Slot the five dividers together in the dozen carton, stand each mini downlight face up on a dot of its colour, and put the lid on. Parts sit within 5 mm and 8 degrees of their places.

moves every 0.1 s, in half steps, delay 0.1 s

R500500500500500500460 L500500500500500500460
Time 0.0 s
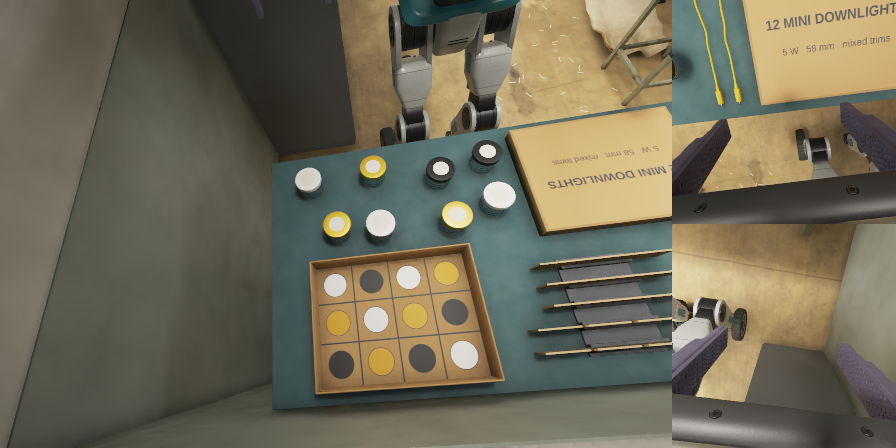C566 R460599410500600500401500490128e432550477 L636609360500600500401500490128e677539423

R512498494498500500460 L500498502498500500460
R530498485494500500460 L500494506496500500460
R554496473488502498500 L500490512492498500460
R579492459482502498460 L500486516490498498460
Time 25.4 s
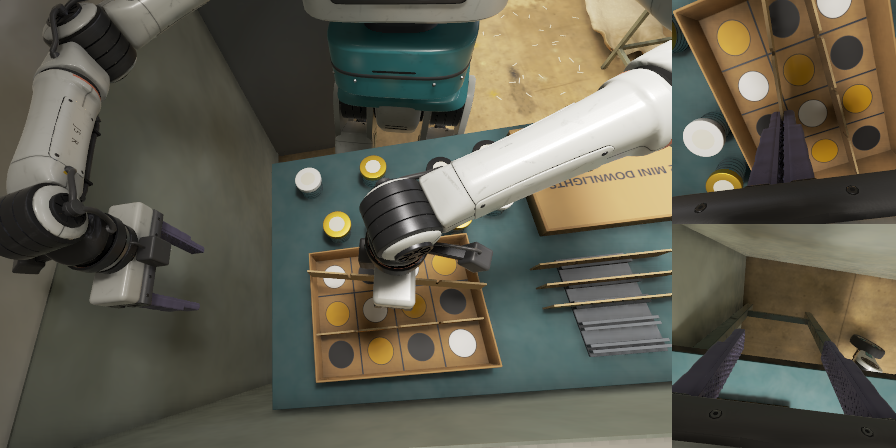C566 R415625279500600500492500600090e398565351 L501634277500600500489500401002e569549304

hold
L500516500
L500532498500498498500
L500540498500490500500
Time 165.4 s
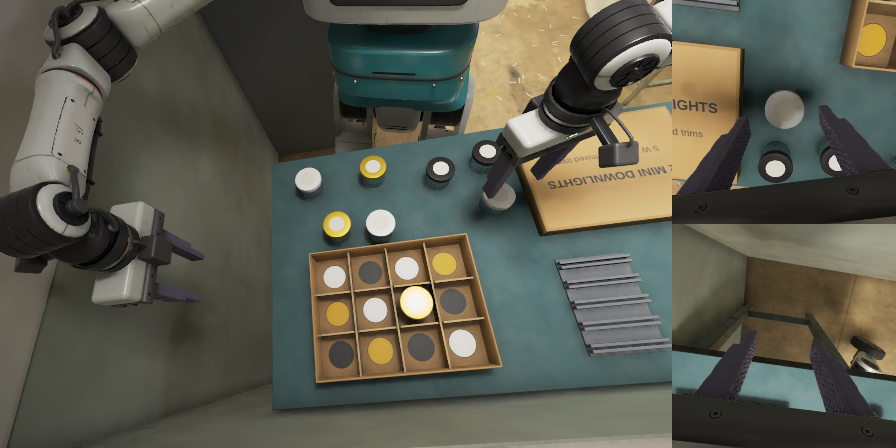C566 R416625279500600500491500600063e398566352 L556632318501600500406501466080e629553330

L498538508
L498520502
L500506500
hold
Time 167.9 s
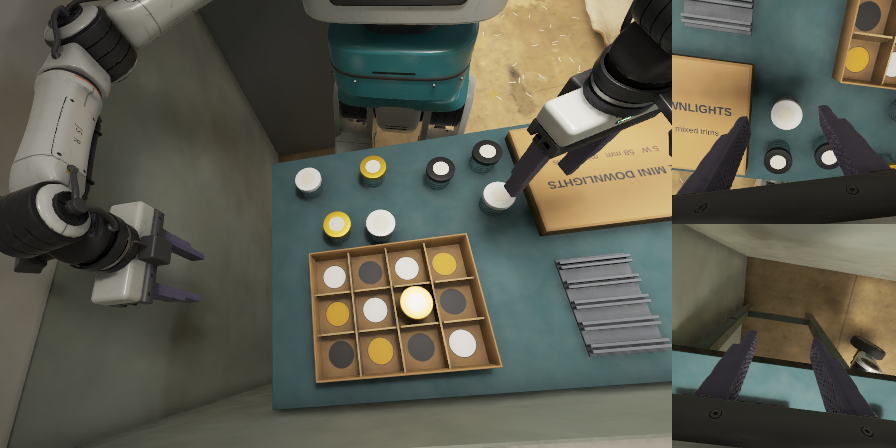C566 R416625279500600500491500600063e398566352 L559617312500600500406500465080e631548333

L487586536
L490574526
L494556514e490512486
L496538506
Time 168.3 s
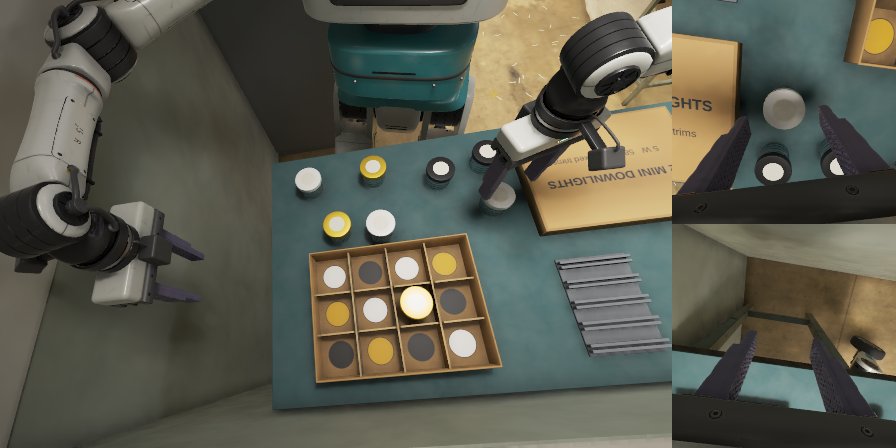C566 R416625279500600500491500600063e398566352 L556636319500600500406500465080e629554329

L498520502
hold
hold
hold
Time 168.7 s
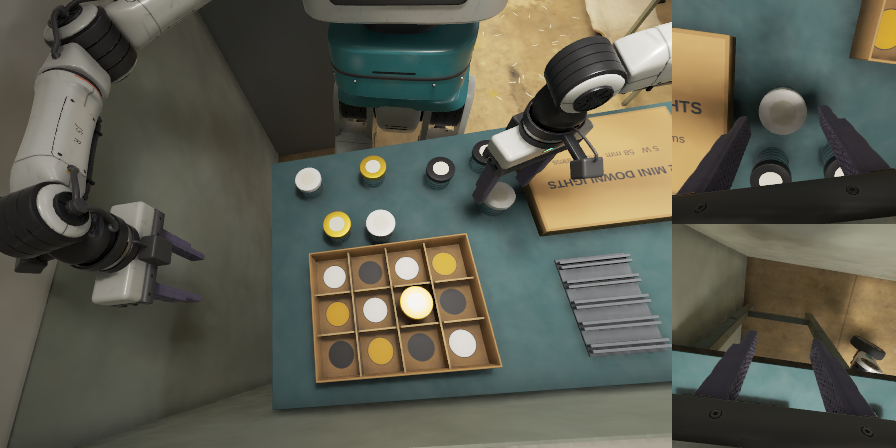C566 R416625279500600500491500600063e398566352 L555641320500600500406500465080e628555328

L502484494
L506466486
L508446478
L512430472
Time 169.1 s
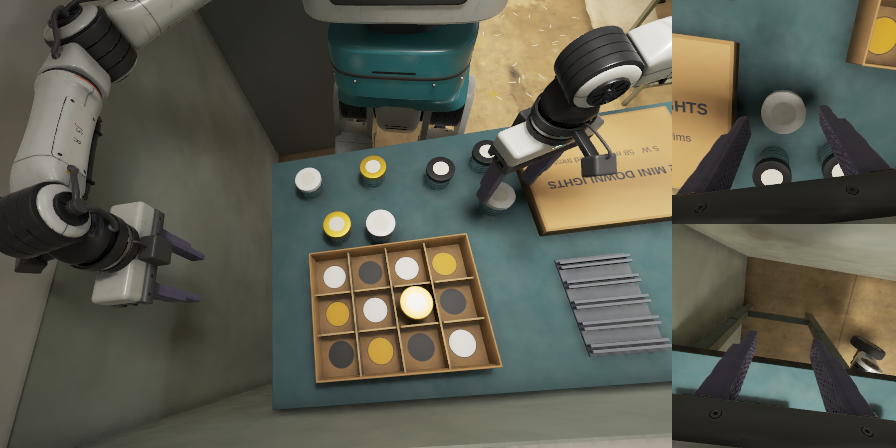C566 R416625279500600500491500600063e398566352 L556636318500600500406500465080e629554329

L513414464
L513406462
L513412464e498470510
L511426470e496470508
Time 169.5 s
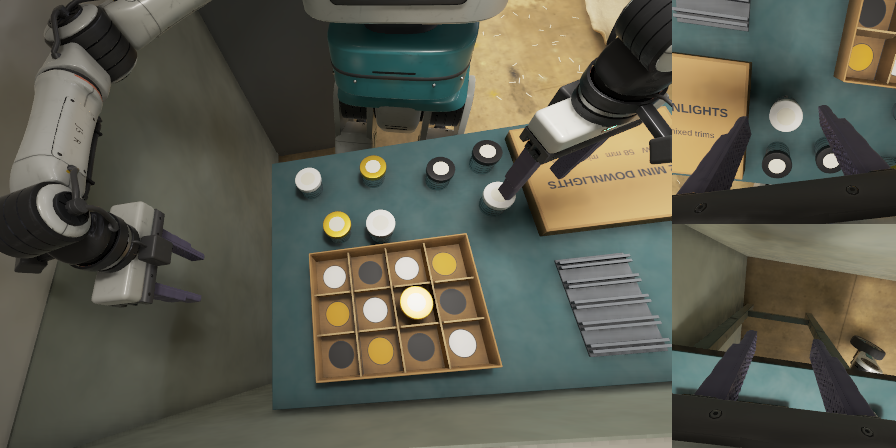C566 R416625279500600500491500600063e398566352 L559617311499600500406499465080e631550333

L508444478
L506464484
L504482492
hold
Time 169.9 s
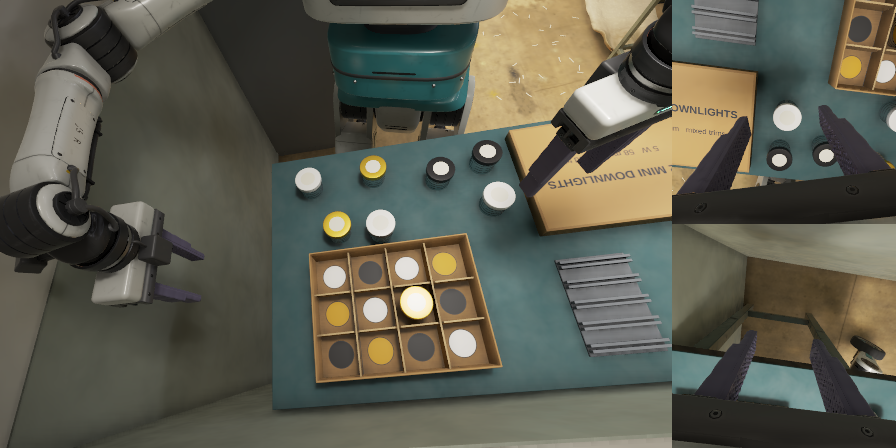C566 R416625279500600500491500600063e398566352 L561606306500600500406500465080e630546334

hold
hold
L496516506
L492534516500498500500
L490554528500494500500
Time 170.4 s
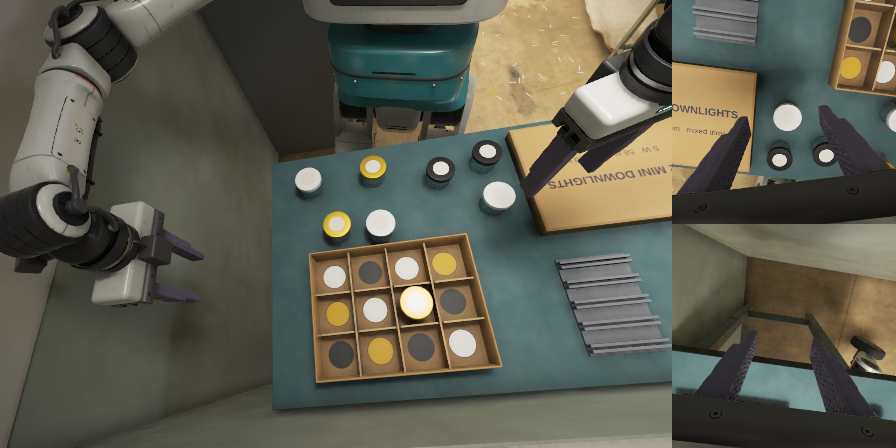C566 R416625279500600500491500600063e398566352 L560607307500600500406500465080e630546334

L487570534500492500500
L485586540500492500500
L485592542500494500500e492520484
L487586536500494500500e492520482
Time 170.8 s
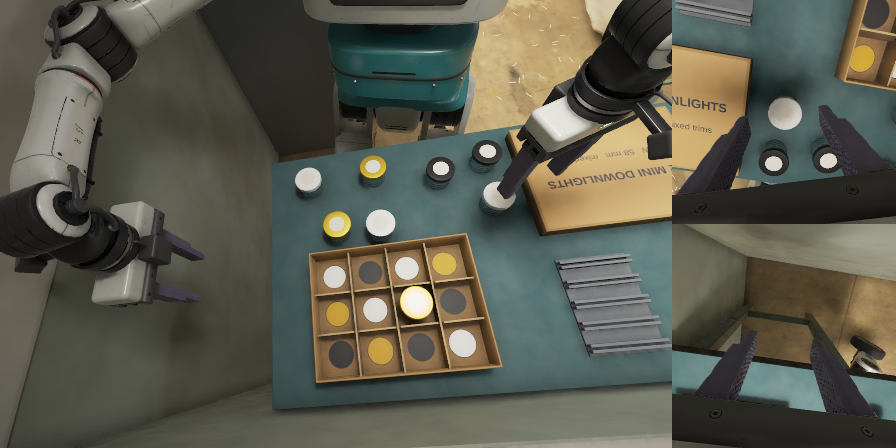C566 R416625279500600500491500600063e398566351 L558622314500600500408500460080e630550332

L490574526e490520482
L494556514e492516486
L498538506500498502500
L500520502
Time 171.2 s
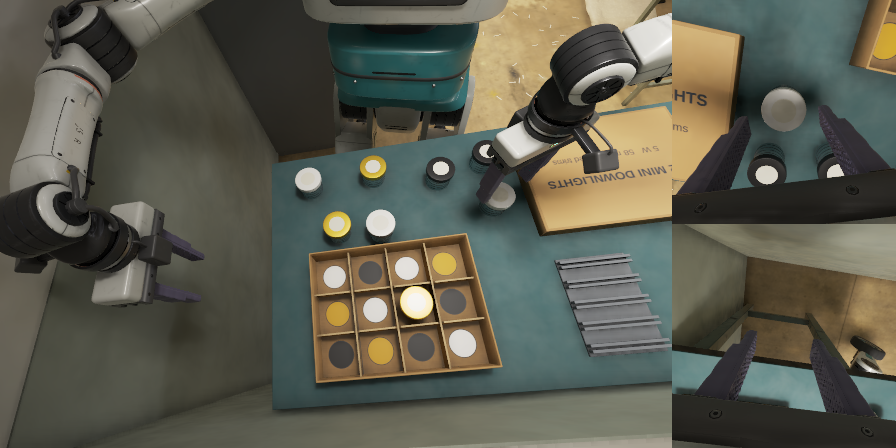C566 R416625279500600500491500600063e398566351 L555638320501600500409501458080e628554328

hold
hold
hold
L502484494
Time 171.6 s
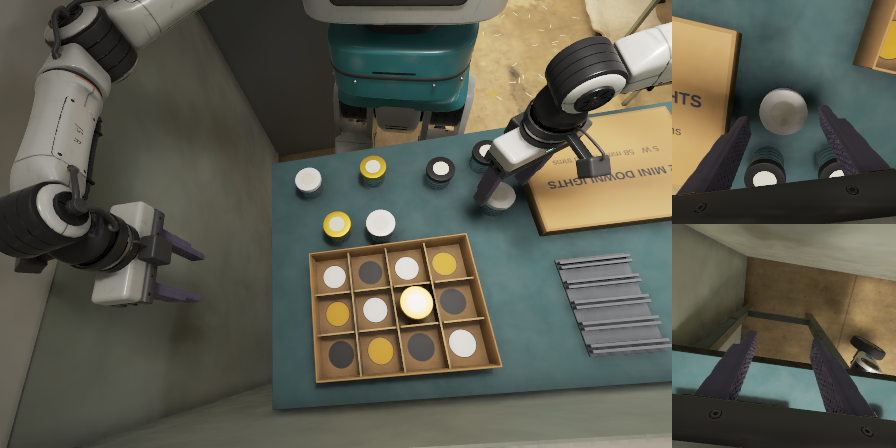C566 R416625279500600500491500600063e398566351 L555641320500600500410500457080e628555328

L506466486
L510446480
L514430474
L515414466
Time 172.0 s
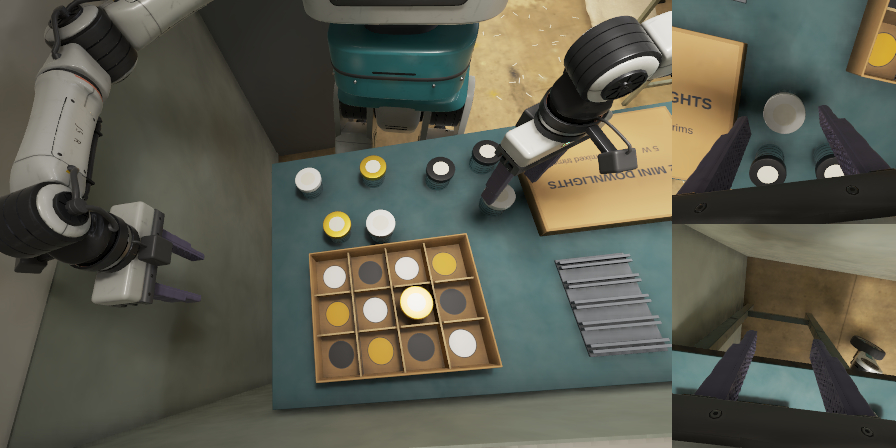C566 R416625279500600500491500600063e398566352 L557632317500600500410500457080e630554330

L517406462e504468518
L515412466
L514426472
L510446478
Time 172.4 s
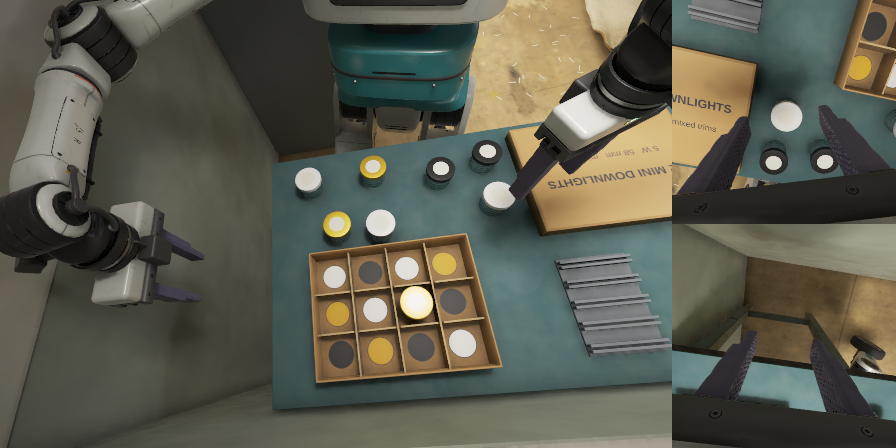C566 R416625279500600500491500600063e398566351 L560613309499600500410499457080e632548334

L508464484
L504482492
hold
hold
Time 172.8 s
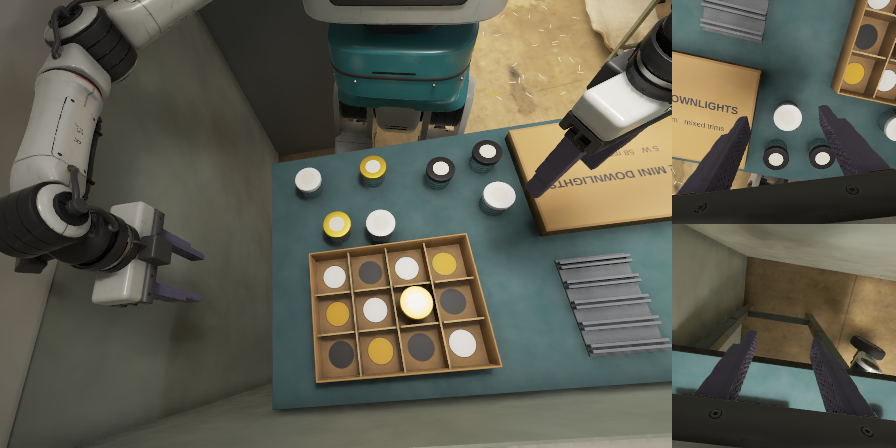C566 R416625279500600500491500600063e398566352 L562606307500600500410500457080e631546335

hold
L496514508
L492532516500498500500
L488554526500494500500
L483572534500492500500
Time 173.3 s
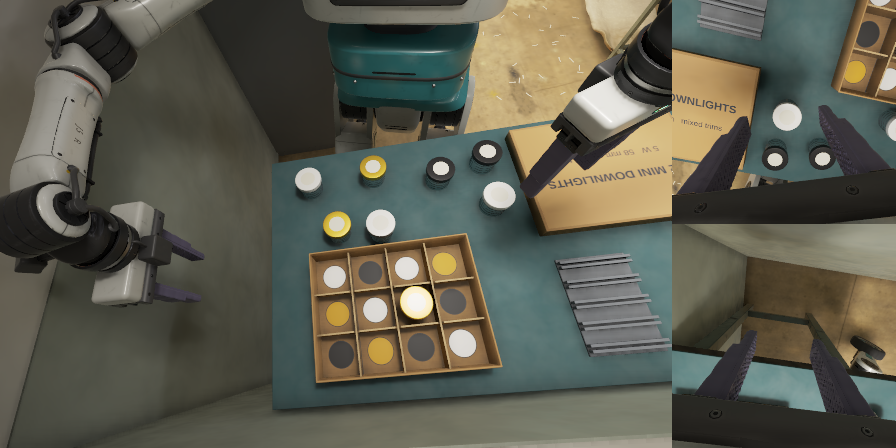C566 R416625279500600500491500600063e398566352 L561609308500600500410500457080e631547334

L481584538500494500500e494514486
L481590540500494500500e490514482
L485586534500494500500
L488574524500496500500
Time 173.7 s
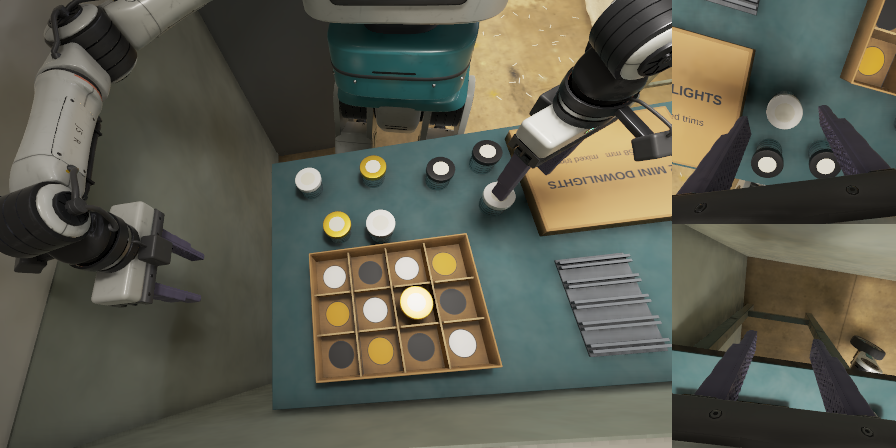C566 R416625279500600500491500600063e398566352 L557627316501600500412501452080e630550331

L492556514
L496540508500498502500
L498520502
L500506500
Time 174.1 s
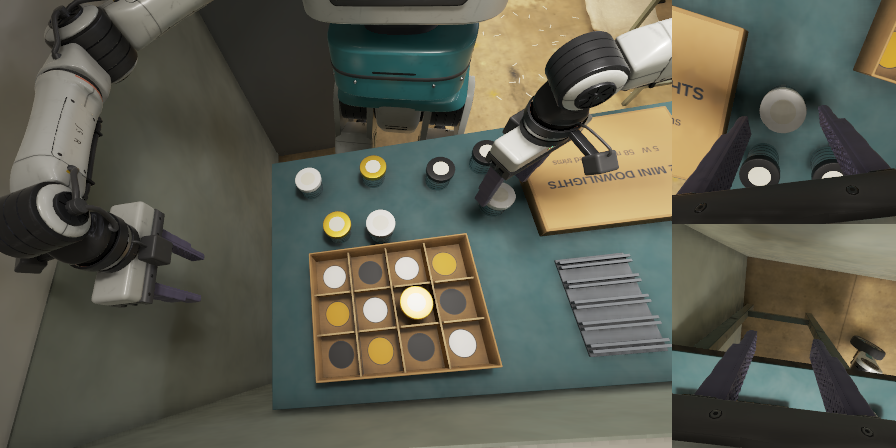C566 R416625279500600500491500600063e398566351 L555640320501600500414500450080e627555327

hold
hold
L504484494
L508466488
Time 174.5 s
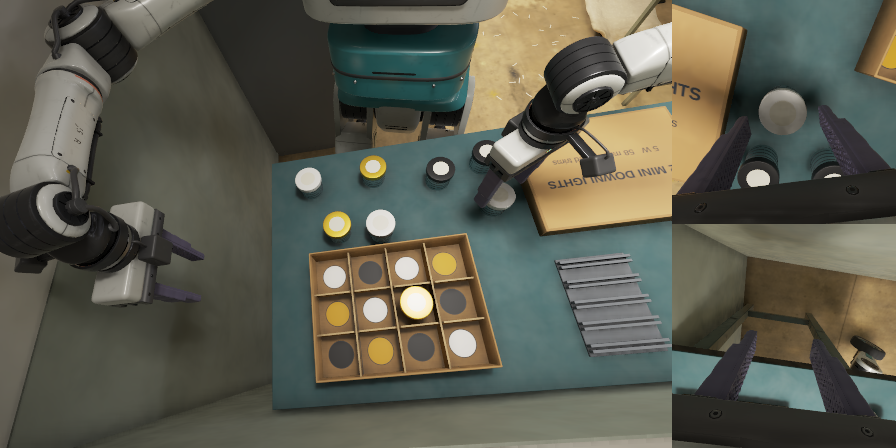C566 R416625279500600500491500600063e398566352 L555641320500600500414500450080e628555327

L512446480
L516430474e510476522
L517414468e510474522
L519406466e506474520
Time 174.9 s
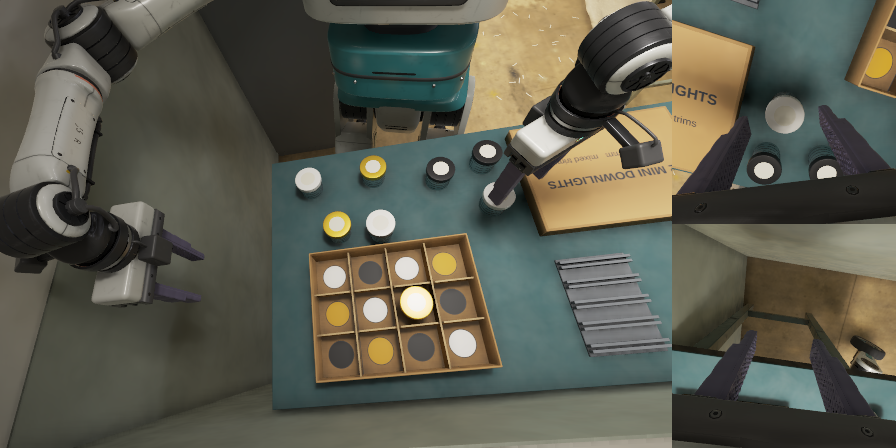C566 R416625279500600500491500600063e398566351 L558627315500600500414500450080e630552332

L519412468
L518424472
L514444480
L508464486
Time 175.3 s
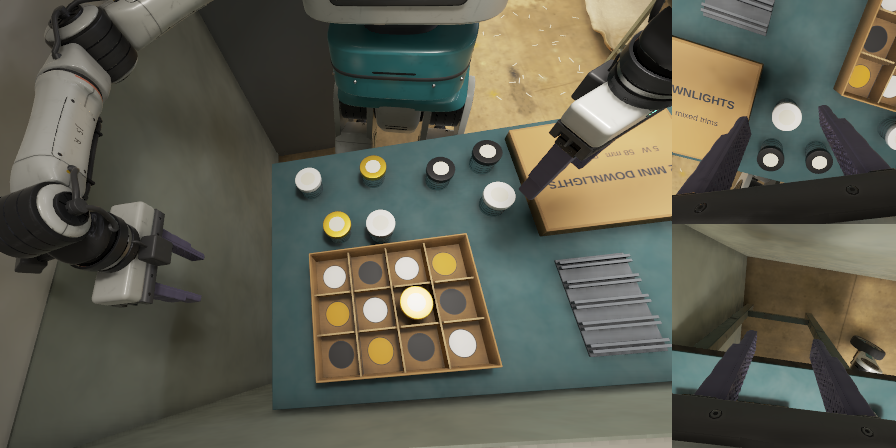C566 R416625279500600500491500600063e398566352 L562609308500600500414500449080e632548335

L504482492
hold
hold
hold
L496516508
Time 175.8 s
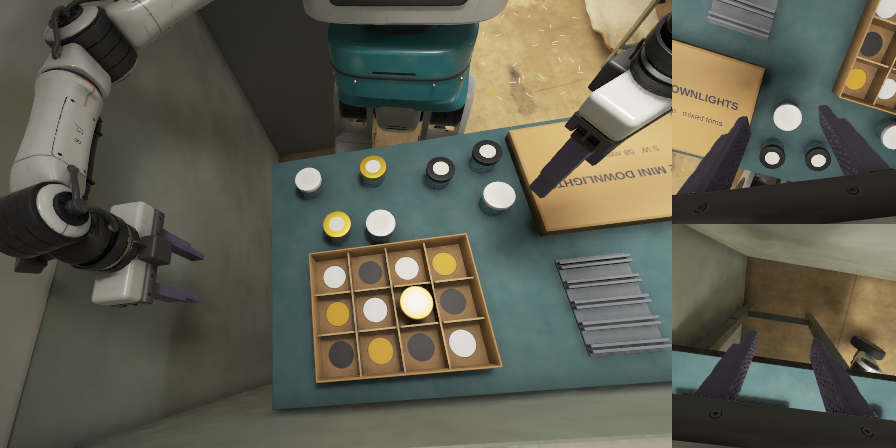C566 R416625279500600500491500600063e398566352 L563606307500600500414500449080e632546336

L490534516500498500500
L484554524500494500500
L481570532500492500500e496508490
L479584538500492500500
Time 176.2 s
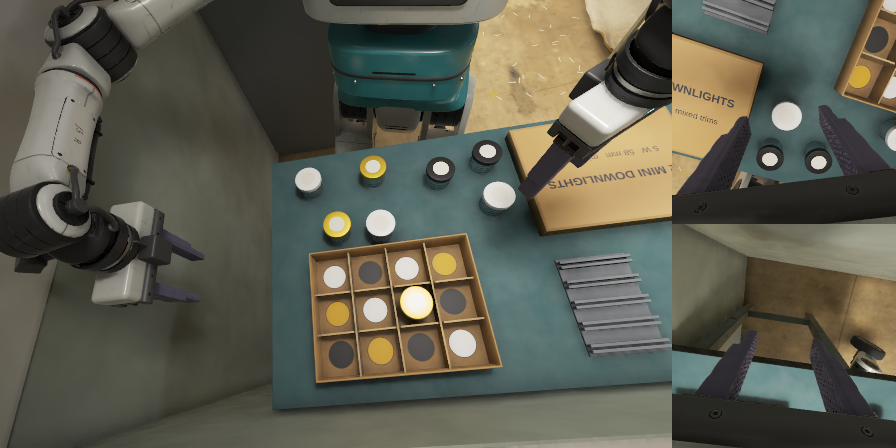C566 R416625279500600500491500600063e398566351 L561613310500600500415500448080e632548335

L477592538500494500500
L481586532500494500500
L486574522
L492556514500498502500
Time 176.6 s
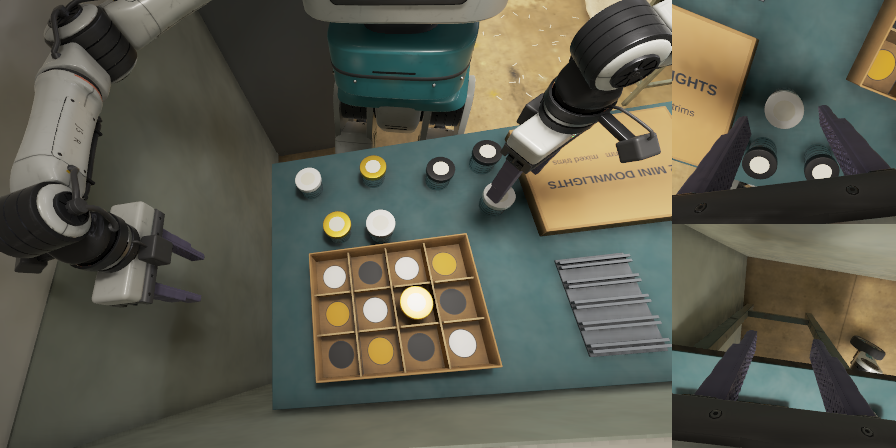C566 R416625279500600500491500600063e398566352 L556632318501600500418501443080e629552330

L496538508e492508492
L498520502
hold
hold
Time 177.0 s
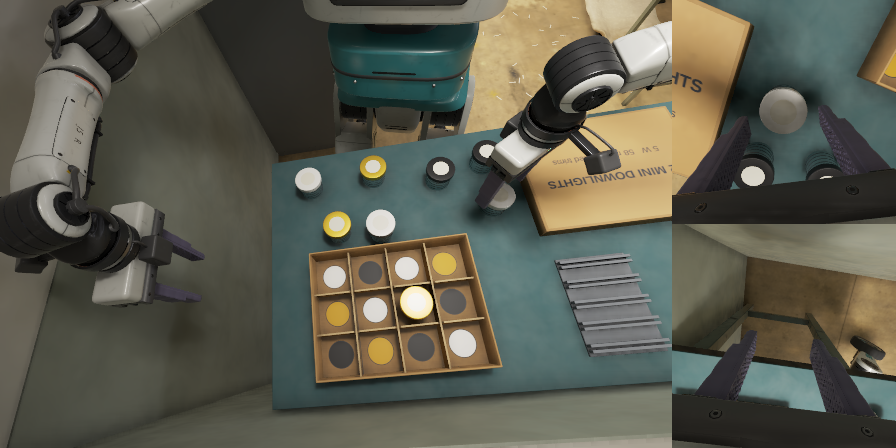C566 R416625279500600500491500600063e398566352 L555641320500600500418500443080e627554327

hold
L504484494
L510466488
L514446482
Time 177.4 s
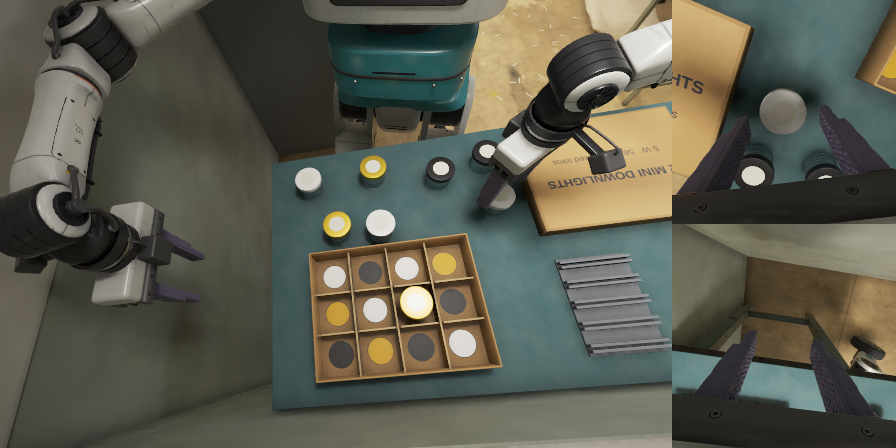C566 R416625279500600500491500600063e398566352 L556638319500600500418500443080e628554328

L518430476
L521414470
L523406468
L521412470e502476516
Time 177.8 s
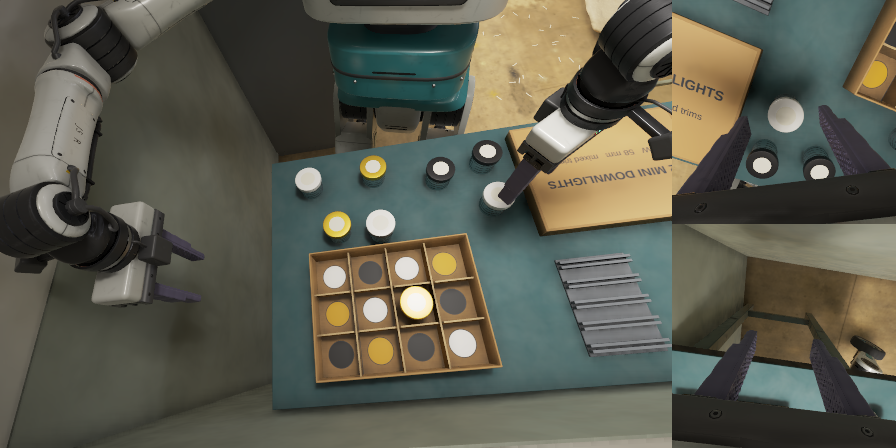C566 R416625279500600500491500600063e398566352 L560622313500600500418500443080e632551333

L518426474e498476510
L514446480e498482506
L510464486
L506482492
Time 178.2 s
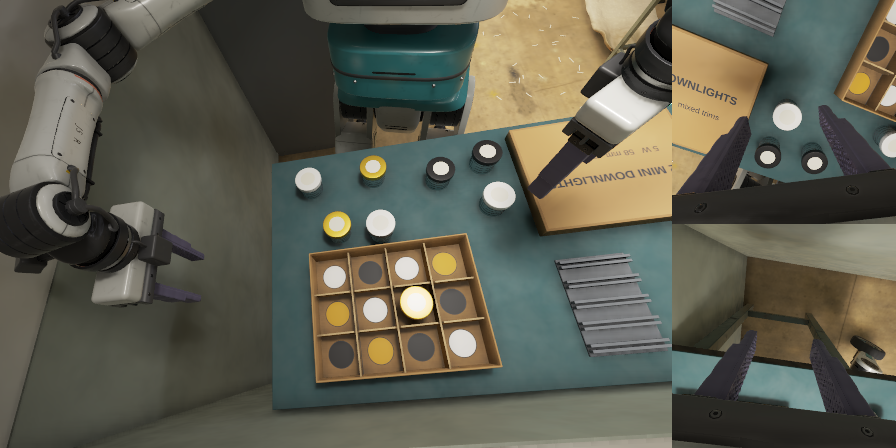C566 R416625279500600500491500600063e398566352 L563607308500600500418500443080e633547337

hold
hold
hold
L494516506
L490534514
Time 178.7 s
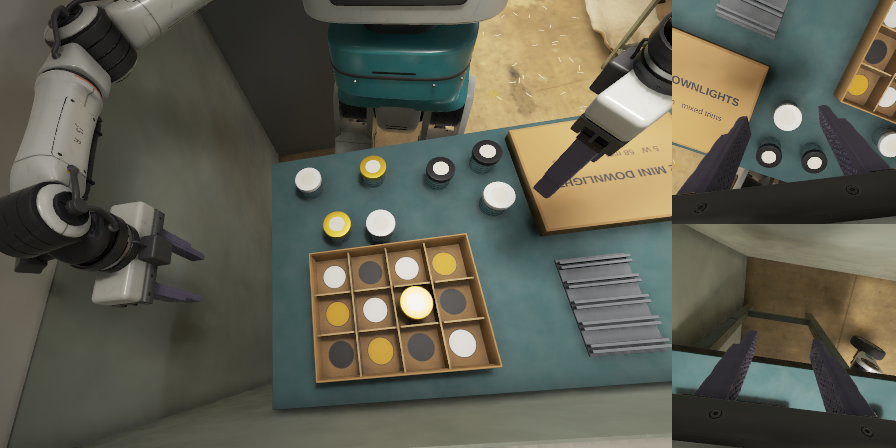C566 R416625279500600500491500600063e398566352 L564606308500600500418500443080e633546337

L484554524
L479570532
L475584536
L475592536e482516474
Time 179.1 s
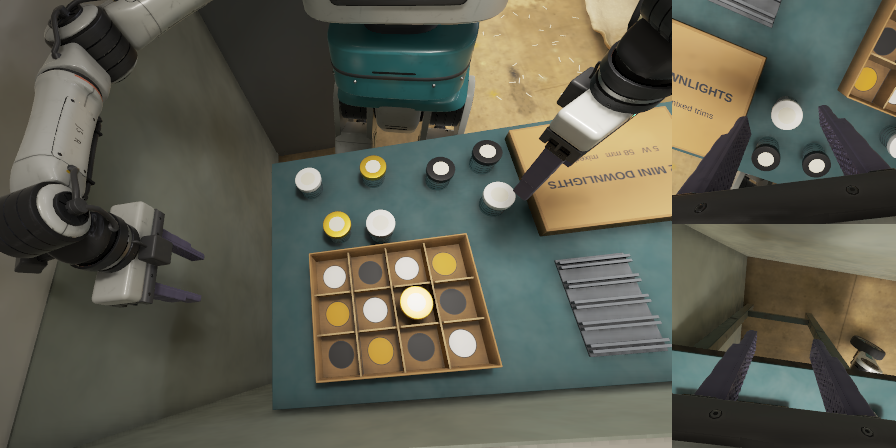C566 R416625279500600500491500600063e398566352 L560617313500600500418500443080e632549335

L479586530e482512474
L484574522
L490556514
L496538506
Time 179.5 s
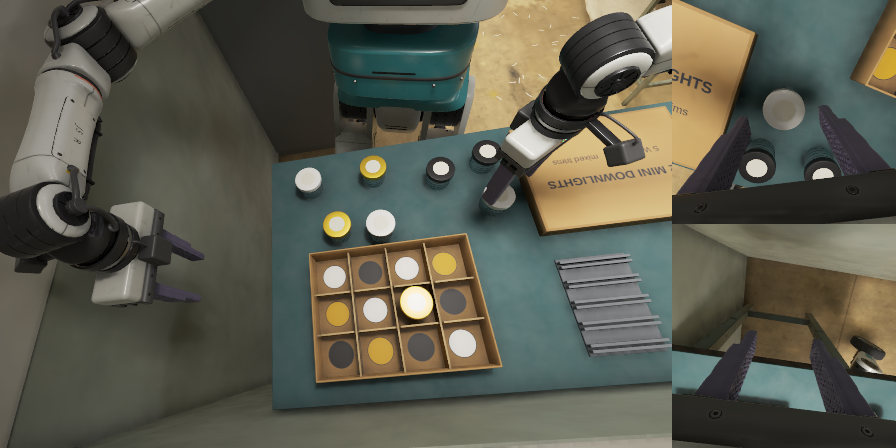C566 R416625279500600500491500600063e398566352 L556636319501600500418501442080e628552329

L498520502
hold
hold
hold
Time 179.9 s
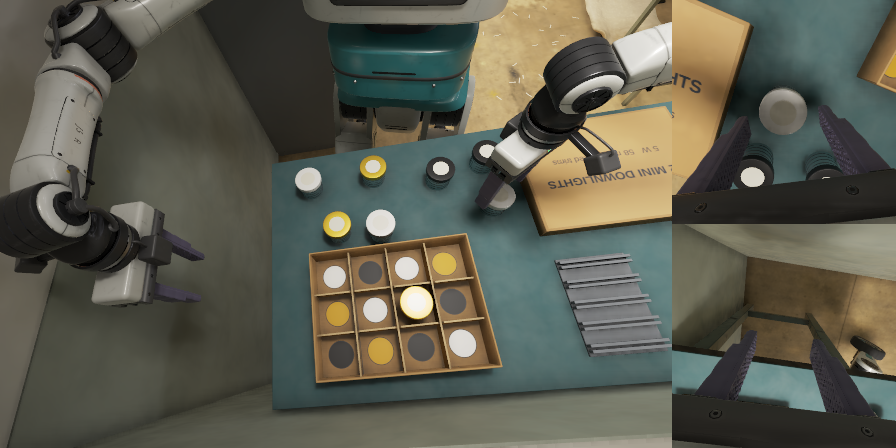C566 R416625279500600500491500600063e398566352 L555641320500600500418500443080e627554327

L504484494
L510466488
L514446480
L518430476
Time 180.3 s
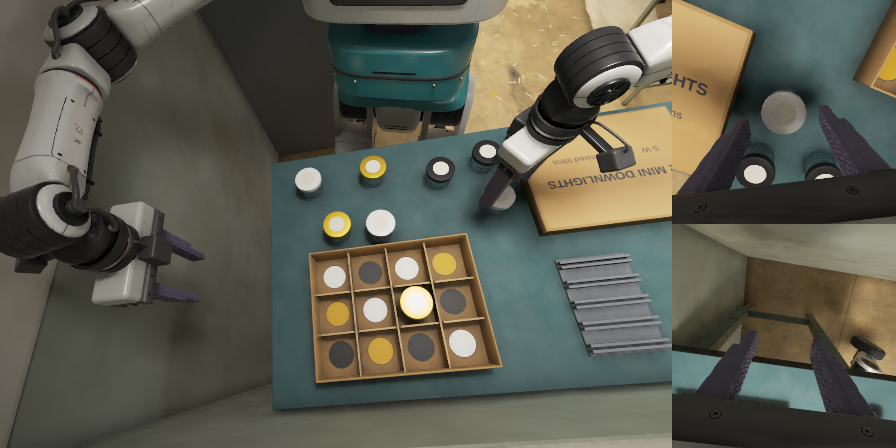C566 R416625279500600500491500600063e398566352 L556636318500600500418500443080e629553329

L521414470
L523406468e510476524
L521412470e504472518
L518424474
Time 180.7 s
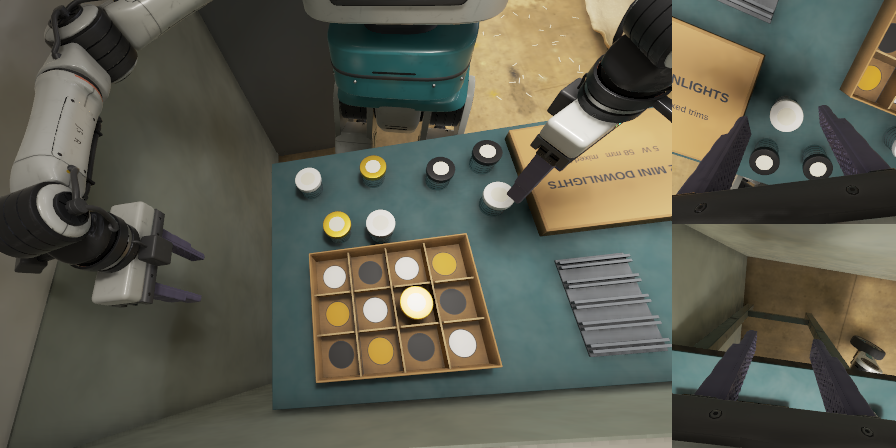C566 R416625279500600500491500600063e398566352 L561617312500600500418500443080e632550335

L514446480
L510464486
L506482492
hold
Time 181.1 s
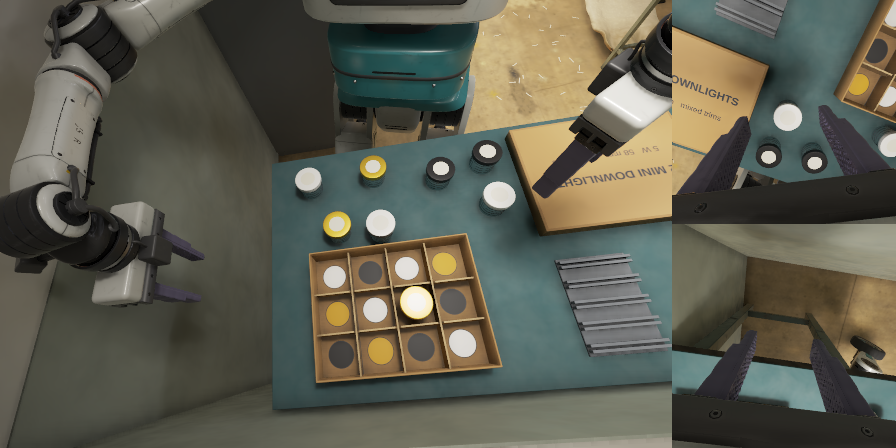C566 R416625279500600500491500600063e398566352 L564606308500600500418500443080e633547337

hold
L494516506
L488534514
L482554524
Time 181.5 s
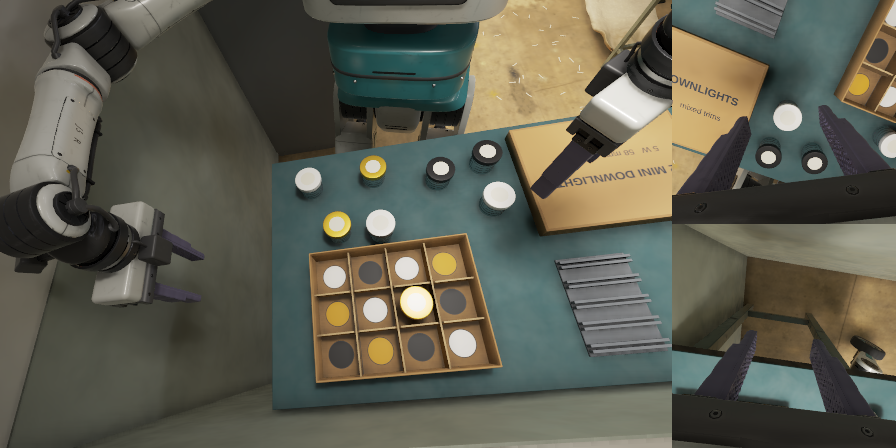C566 R416625279500600500491500600063e398566352 L563608309500600500418500443080e633547336

L479570532500498500500
L477584536e488512482
L475592536e484512476
L479586530
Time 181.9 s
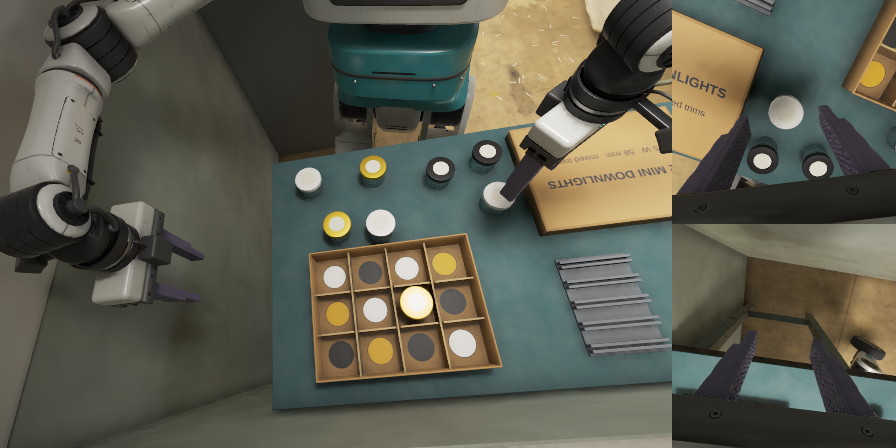C566 R416625279500600500491500600063e398566352 L558624316501600500419501442080e631549333

L484574522
L490556514
L494538506
L498520502
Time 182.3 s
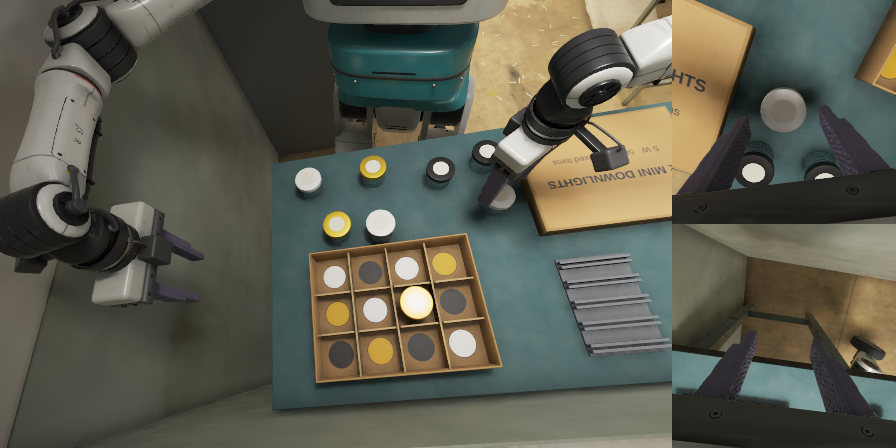C566 R416625279500600500491500600063e398566352 L555639320500600500419501442080e628553328

hold
hold
hold
L504484494
L508468488
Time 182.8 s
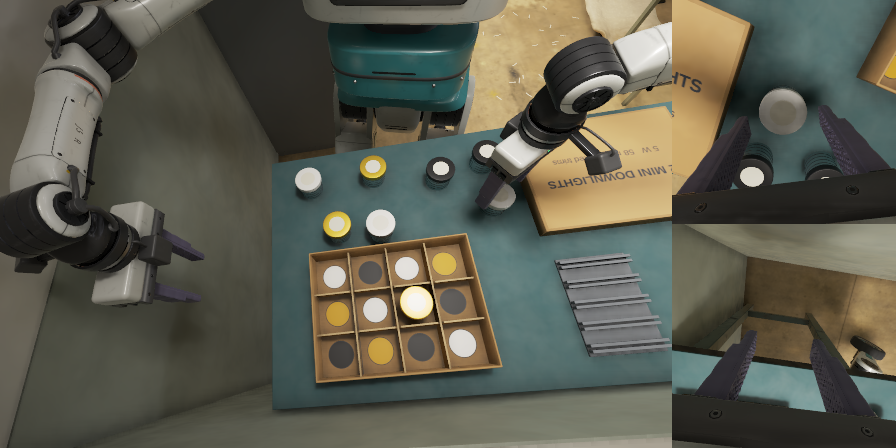C566 R416625279500600500491500600063e398566352 L555641320500600500419500442080e627554327

L514448482
L520430476e516478528
L521412470
L523406468
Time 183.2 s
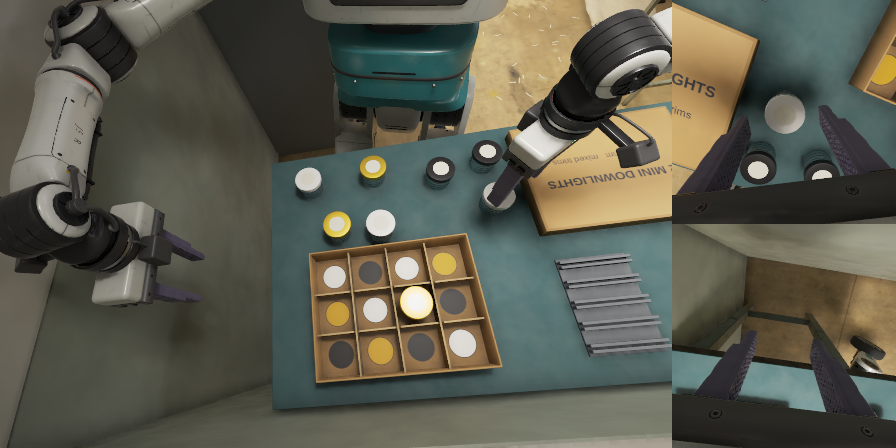C566 R416625279500600500491500600063e398566352 L558630316500600500419500442080e631551332

L521412470
L520424474
L514444480
L510464486
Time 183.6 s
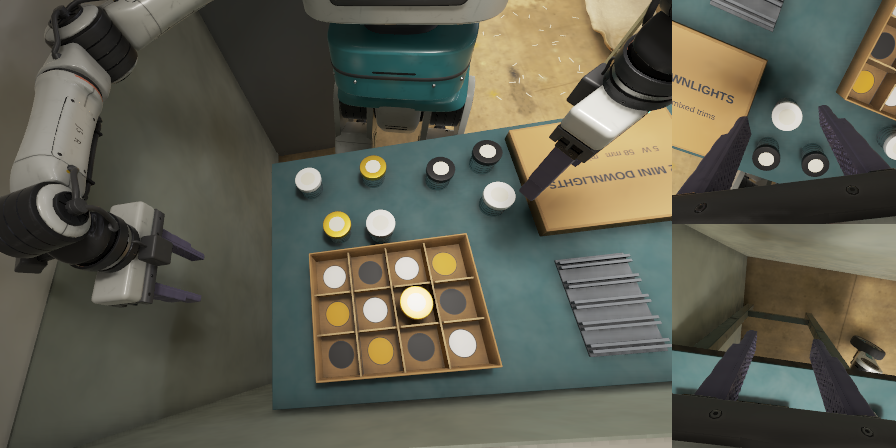C566 R416625279500600500491500600063e398566352 L563611310500600500419500442080e633548336

L504484492
L500496498
hold
hold
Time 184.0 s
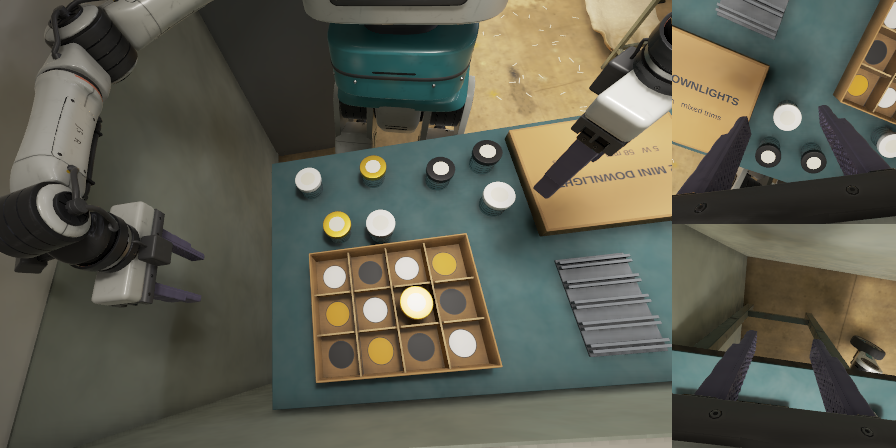C566 R416625279500600500491500600063e398566352 L564606308500600500419500442080e633547336

L496516506e500496502
L490534514500498500500
L482552524500494500500
L479570532500492500500
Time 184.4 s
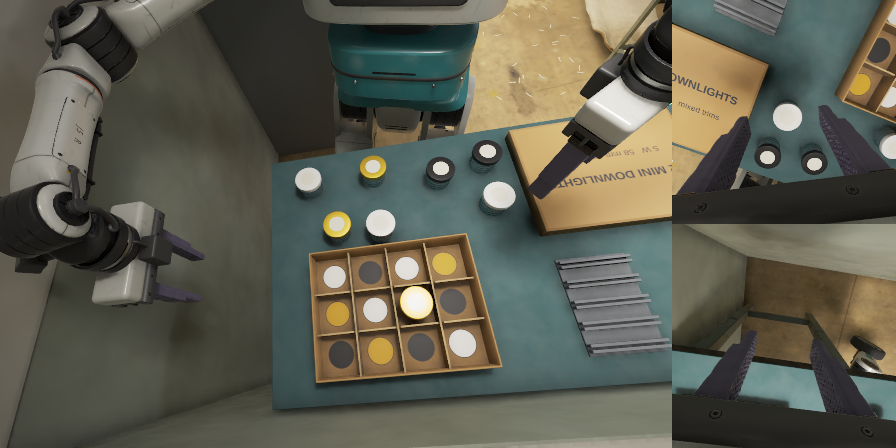C566 R416625279500600500491500600063e398566351 L563609309500600500419500441080e632547336

L475586536500494500500
L473592536500494500500
L479586530500494502500e486514476
L484574522500496502500
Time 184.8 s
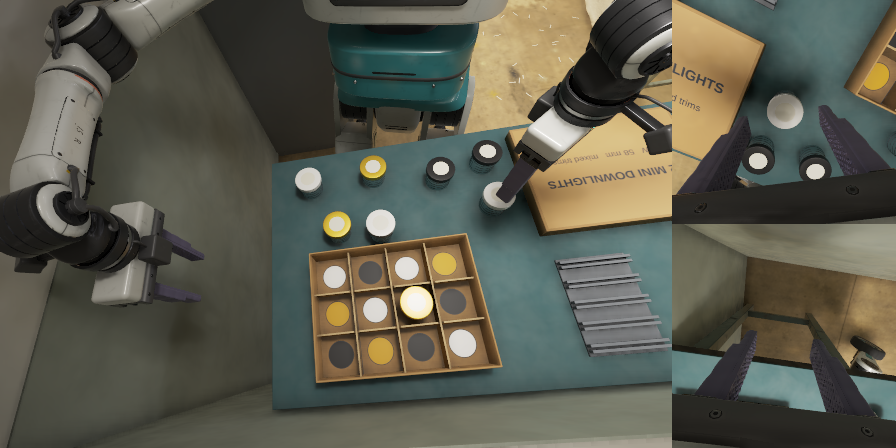C566 R416625279500600500491500600063e398566351 L557627317501600500422501437080e630550331

L490556514
L496538506500498500500
L498518502
L500506500
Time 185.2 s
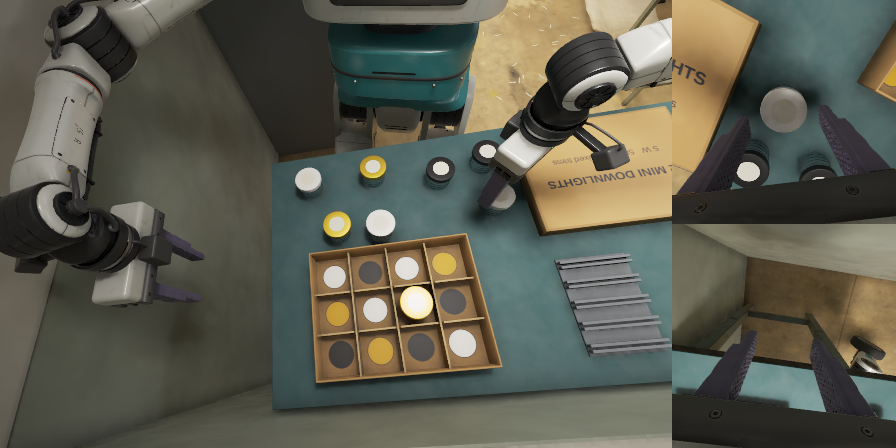C566 R416625279500600500491500600063e398566351 L555640320501600500424501435080e627553327

hold
hold
L504484494
L510466490
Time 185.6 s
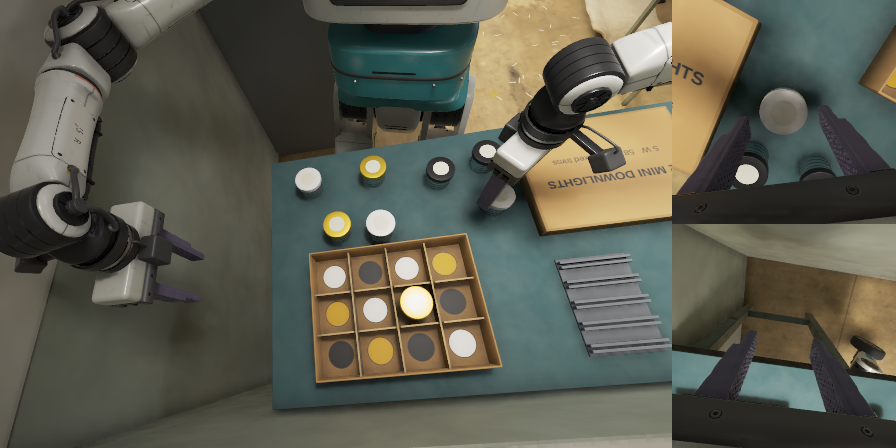C566 R416625279500600500491500600063e398566352 L555641320501600500424501435080e627553327

L516446484
L520430478
L524414472
L525406468500500500500e517478530
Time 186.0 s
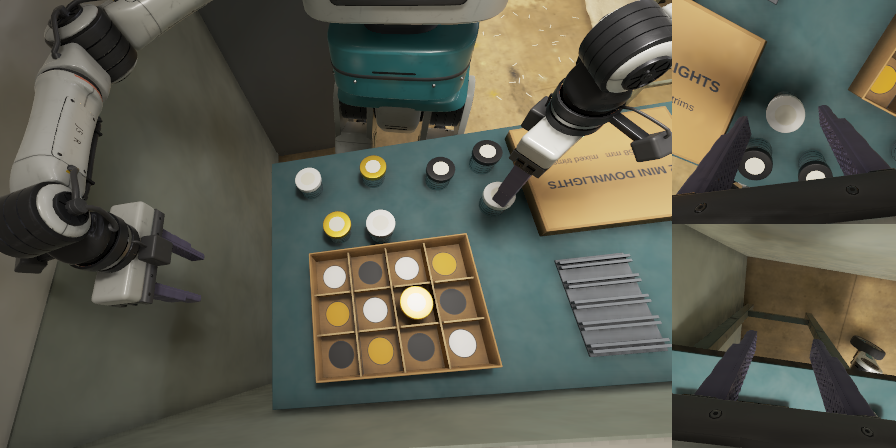C566 R416625279500600500491500600063e398566352 L559627316500600500424500435080e631552332

L523412470e512478524
L522424476e504482514
L516446482
L510464488
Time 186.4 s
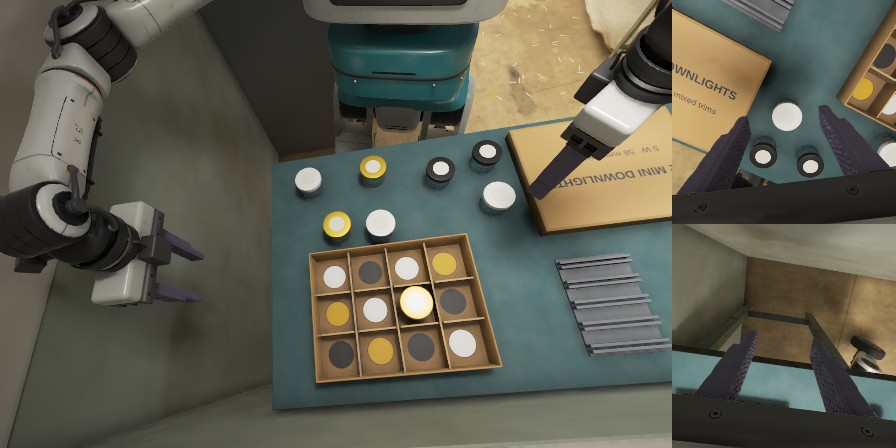C566 R416625279500600500491500600063e398566352 L564609310500600500424500435080e634548337

L506482494
hold
hold
hold
L494516506
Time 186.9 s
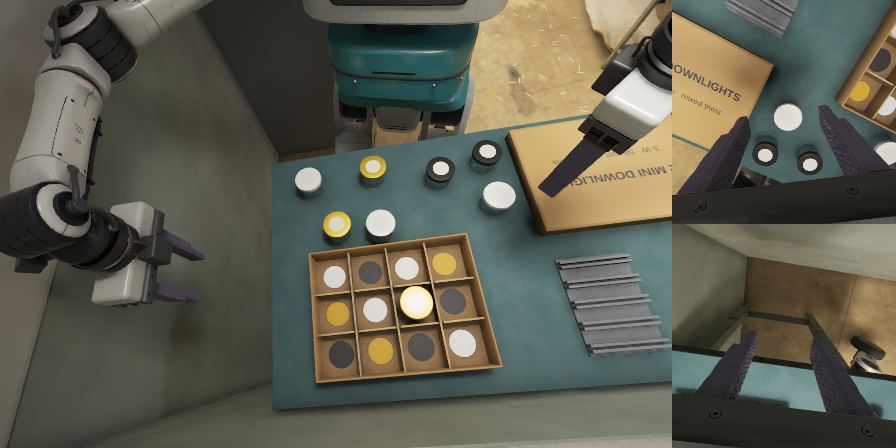C566 R416625279500600500491500600063e398566352 L565606309500600500424500435080e634547338

L488532512500498500500
L480554520500494500500
L474570528500492500500
L471584535500492500500e488508478
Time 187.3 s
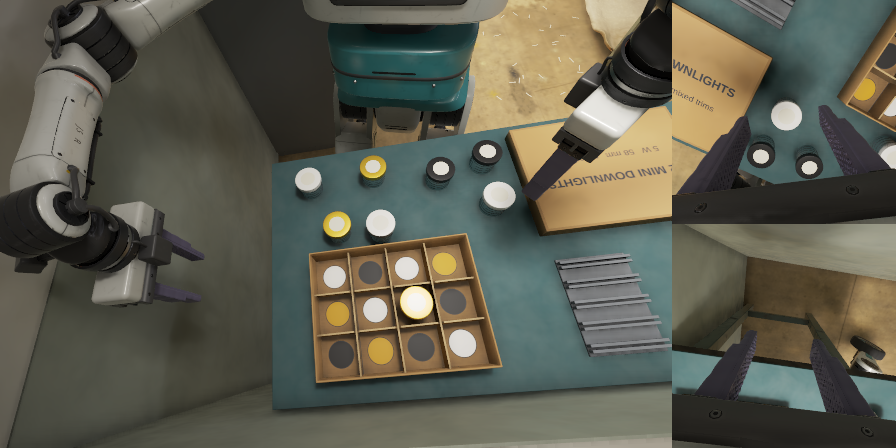C566 R416625279500600500491500600063e398566352 L562615312500600500426500433080e633548336

L471592535500494502500e482510474
L476586528500494502500
L482574520
L488556512
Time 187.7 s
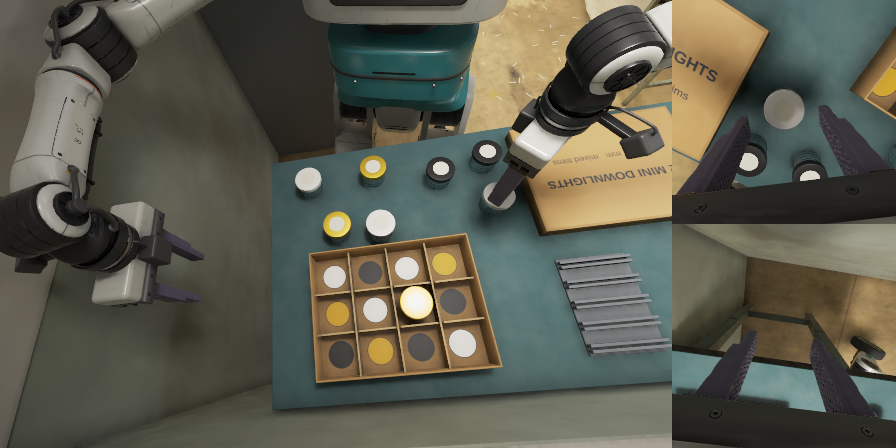C566 R416625279500600500491500600063e398566352 L556634319500600500429500429080e629550330

L494538506500498500500
L498520502
hold
hold
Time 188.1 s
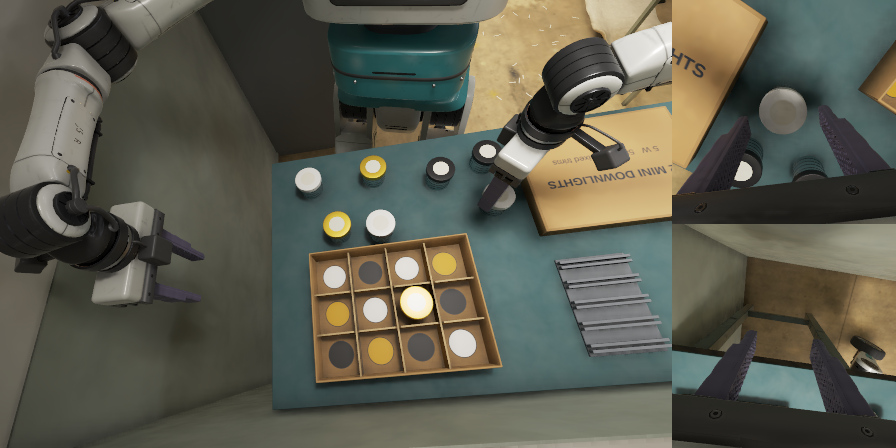C566 R416625279500600500491500600063e398566351 L555641320501600500430501429080e627553327

hold
L506484494
L510466490
L516446486
L522430478e523482532
